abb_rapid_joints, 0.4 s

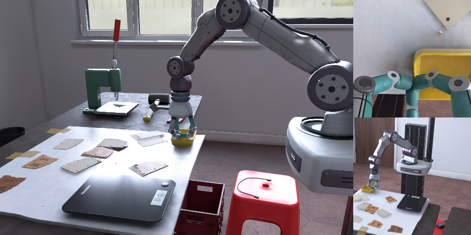R joints 22 50 90 39 97, 448 -160 35, 1 0 -100, -49 -87 0, 3, tips 0 -7 111, 7 4 111, -8 5 111. Torso joints 556. Camera 280 730 389, 19 -93 -30, -98 -20 0
MoveAbsJ [22.5,49.9,90.1,39.5,97.0], vmax, fine, tool0;
g_MoveTo 2.8;
Set_thumb [0.0,-7.3,110.6];
Set_index [6.8,3.9,110.7];
Set_middle [-7.9,4.6,110.5];
Set_torso [556.3];

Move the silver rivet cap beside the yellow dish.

MoveAbsJ [22.3,50.6,90.0,39.0,97.6], vmax, fine, tool0;
g_MoveTo 0.0;
Set_thumb [0.0,-3.6,108.2];
Set_index [3.2,1.4,108.0];
Set_middle [-3.4,1.1,107.0];
